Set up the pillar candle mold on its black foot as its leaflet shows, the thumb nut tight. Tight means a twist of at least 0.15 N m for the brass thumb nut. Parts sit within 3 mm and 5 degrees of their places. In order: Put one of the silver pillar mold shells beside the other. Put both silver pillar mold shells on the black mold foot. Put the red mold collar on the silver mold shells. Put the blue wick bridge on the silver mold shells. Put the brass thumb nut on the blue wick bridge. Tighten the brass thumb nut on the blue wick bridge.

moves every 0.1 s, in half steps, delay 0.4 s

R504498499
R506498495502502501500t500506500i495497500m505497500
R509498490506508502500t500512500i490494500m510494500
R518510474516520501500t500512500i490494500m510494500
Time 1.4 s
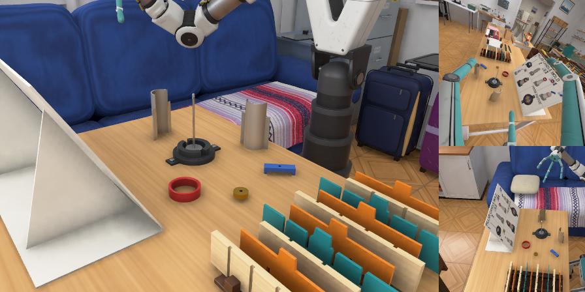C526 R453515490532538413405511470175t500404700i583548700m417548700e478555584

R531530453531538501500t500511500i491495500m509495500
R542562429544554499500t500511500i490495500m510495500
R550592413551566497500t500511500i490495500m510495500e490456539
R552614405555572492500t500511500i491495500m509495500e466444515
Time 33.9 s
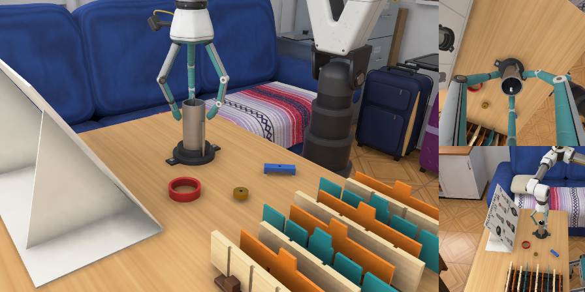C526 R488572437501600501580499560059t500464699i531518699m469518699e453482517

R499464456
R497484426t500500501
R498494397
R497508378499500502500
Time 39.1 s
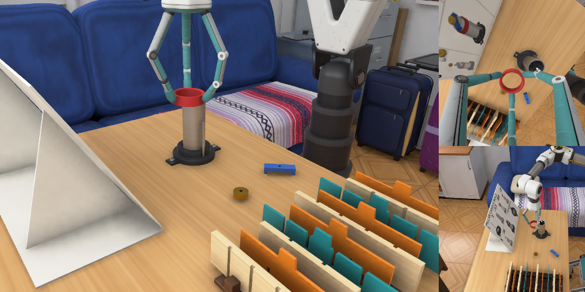C526 R487555422500600499580500560053t500467699i529517699m471517699e458476506

R504536507
R503522503
hold
hold
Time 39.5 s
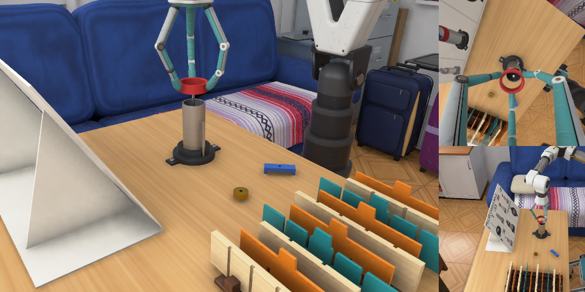C526 R488558436502600500580499560053t500467699i528517699m471517699e454476518

R502500499
hold
hold
hold
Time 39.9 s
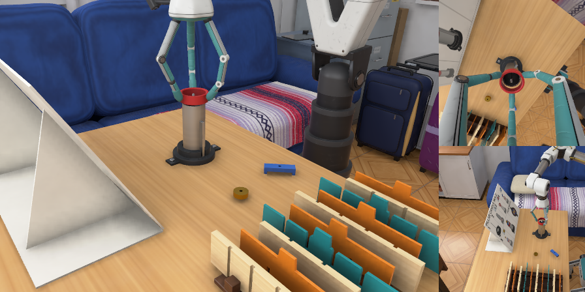C526 R488563437502600501580498560053t500467699i528517699m471517699e453478518

R502498501498498499500
R502500501
R502506501
R502516499
R502526499
R502534499
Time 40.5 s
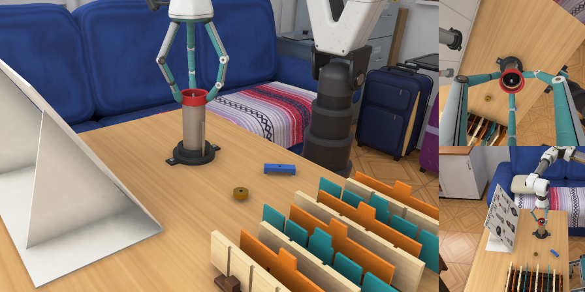C526 R488563437502600500580498560053t500467699i528517699m471517699e453479518

R502536501
R504532501
R502524501
R504514501
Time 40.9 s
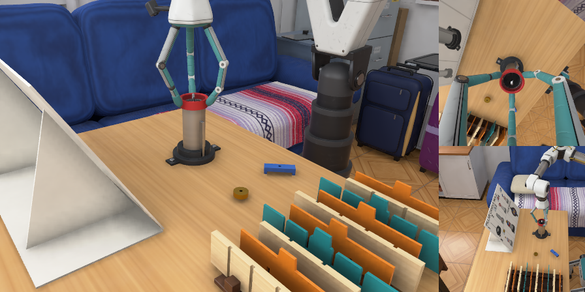C526 R488566437502600500580498560053t500467699i528517699m471517699e453480518

hold
hold
R502500499
hold
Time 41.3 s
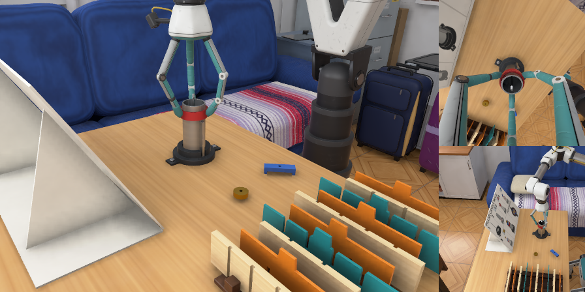C526 R488571437502600500580498560053t500467699i528517699m471517699e452483518

Rt500511498i482491495m519491495
hold
Rt500506499i491495498m510495498
Rt500501500i500500501m500499500
Rt500499500i501500500m499500500
Rt500498500i501501500m499501500
Rt500498500i501501500m498501500
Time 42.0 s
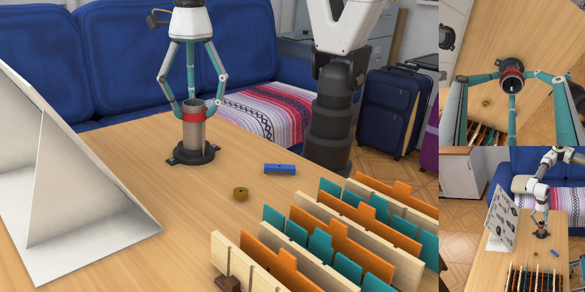C526 R488572437502600500580498560056t500466699i530518700m470518699e452483517

Rt500497500i502501500m498501500
Rt500495500i504502500m496502500
hold
Ri503501500
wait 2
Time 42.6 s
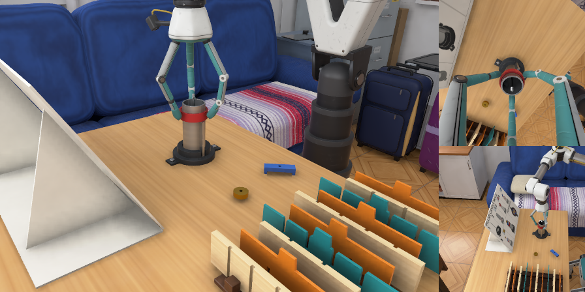C526 R488572437502600500580498560062t500463699i532519699m468519699e452483517

Rt500499501
R504492501
R504484501
R504464499t500506500i495497500m505497500
R504442499t500511500i491494500m509494500
R516436494500498500500t500503499i496498499m504497499
R538446486500494500500t500508498i490494498m510494498
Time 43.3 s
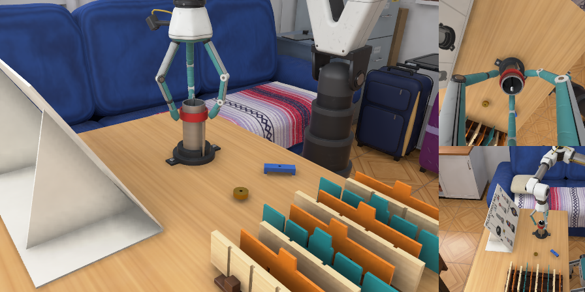C526 R488572437502600500580498560068t500459700i535520699m465520699e452483518

R568466477500488500500t500504500i497499500m503499500e517478459
R596484466501482502500t500503500i497498500m503499500
R619506459499478502500t500507499i492495499m508495499
R631534454499474502500t500501500i499499500m501499500
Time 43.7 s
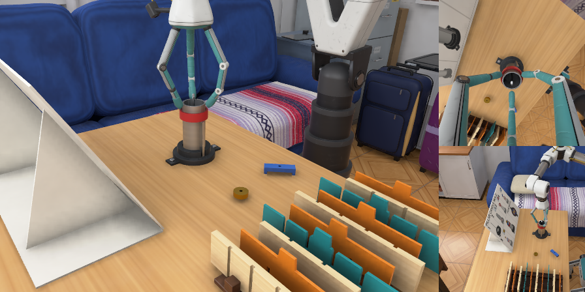C526 R489563436502600499579498561053t500466699i528516699m472516699e453479517

R635566453499474502500t500506499i493496499m507496499
R636596451499474502500t500496501i505503501m495503501
R631604454499476502500t500497501i504503501m496503501
R623594458499476502500
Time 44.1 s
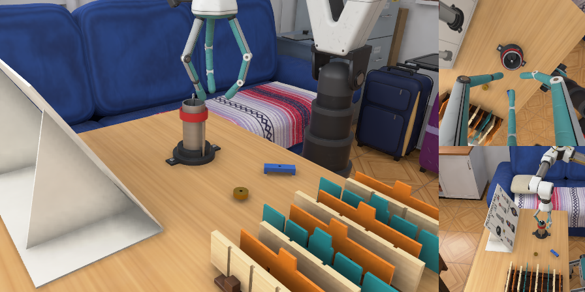C526 R504562431502600500573499568035t500474698i520512698m480512698e458477504

R600568466498480499500
R572538476498486499500
R541518487
hold
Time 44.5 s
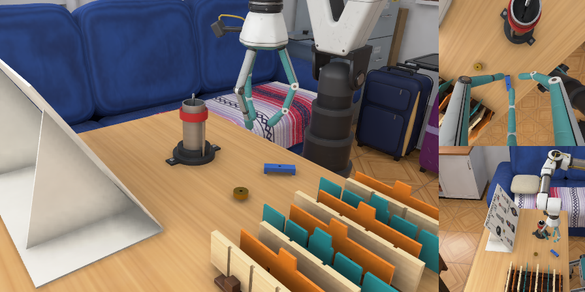C526 R523574424500600501564499577040t500473699i522513699m478513699e466483489

hold
hold
hold
R502498499
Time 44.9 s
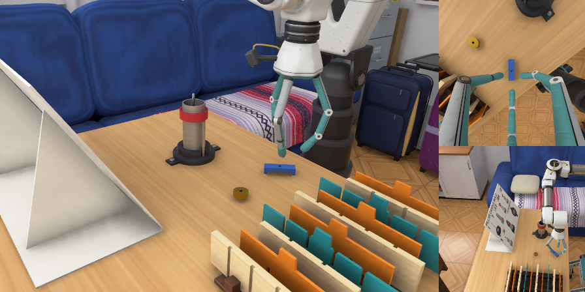C526 R536583420500600500556500583043t500471700i524514699m476514699e473488479

hold
R502504499t500505500i497498500m503498500
R502518499
R502536499t500505500i497498500m503498500
R502550499t500503499i497498499m503498499e504524493
R504550499t500507498i492495498m508495498
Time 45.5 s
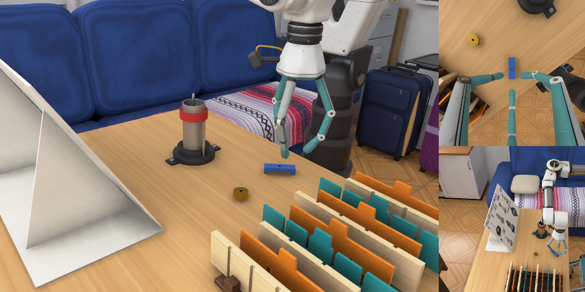C526 R537584419500600500556500583042t500473700i524514699m476514699e474489478

R504538501t500501500i500499500m500499500
R504522501t500503499i496498499m504498499
Rt500496502i504502502m496502502
Rt500497501
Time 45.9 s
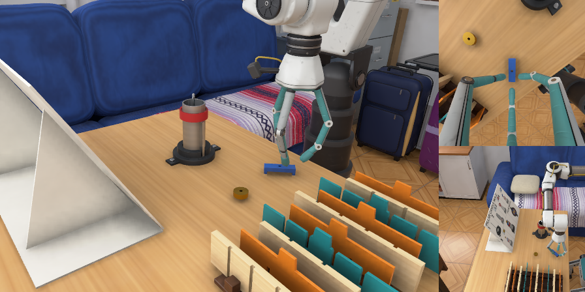C526 R537589419500600500556500583032t500478699i520512699m480512699e474491478

hold
Rt500505500i496498500m504498500
hold
Rt500505500i495498500m505497500
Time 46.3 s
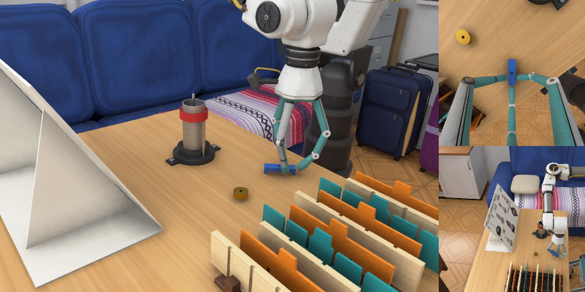C526 R537593419500600500556500583031t500478700i519511699m481511699e475493477

Rt500505500i496498500m504498500
Rt500505500i496498500m504498500
Rt500502499i497498499m503499499
Rt500505498i492495497m508495497
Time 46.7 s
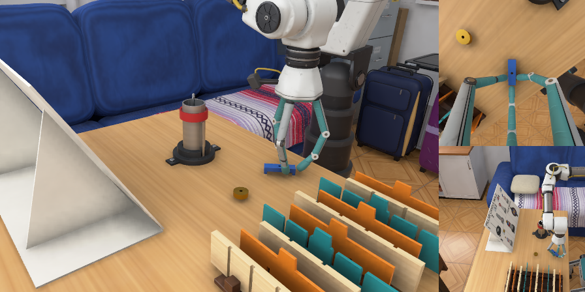C526 R537593419500600500556500583022t500483700i515509699m485509699e475493477

Rt500509496i487492495m512492495
hold
Rt500509497m511494496
Ri488492495
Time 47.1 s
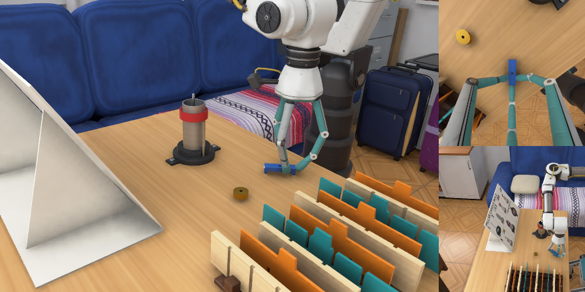C526 R537593419500600500556500583019t500485699i514509700m487508699e475493477

Rt500509497m512494496
Ri488491495
Rm512493495
hold
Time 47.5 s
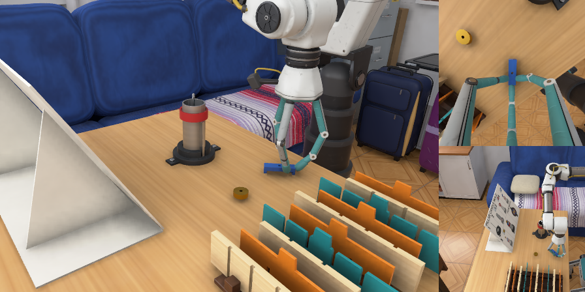C526 R537593419500600500556500583017t500486699i513509699m488507699e475493477

Ri487491495
R502500501
hold
hold
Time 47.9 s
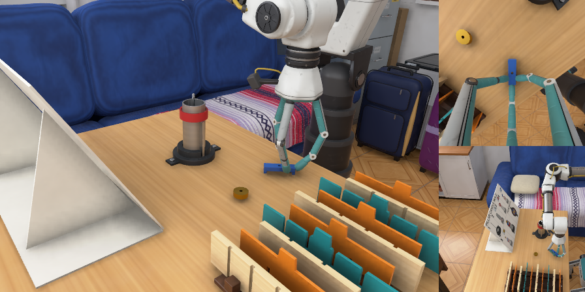C526 R537593419500600500556500583016t500486699i513508699m488507699e475493477

R500492500
R498482501500498500500
R483454507499490502500
R466426517499482502500
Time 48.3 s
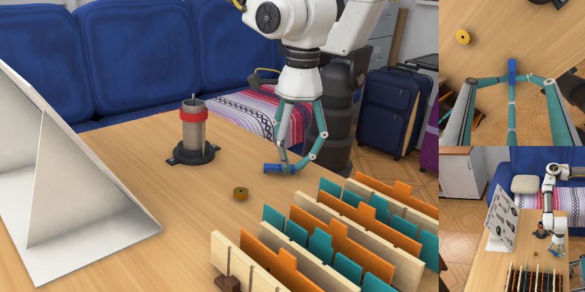C526 R537594419500600500556500583016t500486699i513508699m488507699e474494477

R436396531499468502500
R413380545502456501500
R394370552502448501500
R387368556502444501500
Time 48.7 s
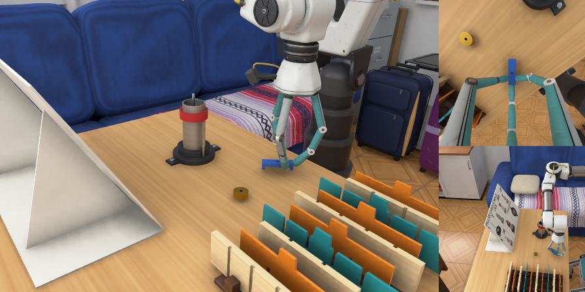C526 R534588420500600499553501585016t500486699i513508699m488507699e472490479

R384376557501442502500
R384390557499440502500
R389426554501442502500e461478607
R398464548502448501500
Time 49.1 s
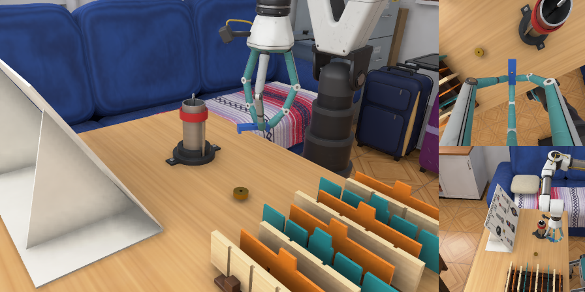C526 R521571427500600499532501595016t500486699i513508699m488507699e465482491

R422504537502460501500
R449528524502472501500
R475532513
R490522505
